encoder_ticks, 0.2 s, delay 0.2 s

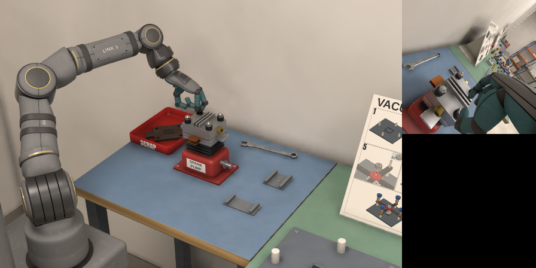R joints -57 53 -83 80 19 74 67, 529 -32 1000, 0 0 -100, 12 -99 0, 12, tips 14 22 90, 15 57 92, 6 37 63. Torso joints 489. Camera -676 -940 1847, 69 50 -52, 57 -82 -4
1405,2651,1104,2955,2263,2893,2806,12,14,22,90,15,57,92,6,37,63,489

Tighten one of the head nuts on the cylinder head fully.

1373,2446,1169,3121,2224,2575,2413,12,14,22,90,14,57,91,6,37,63,489
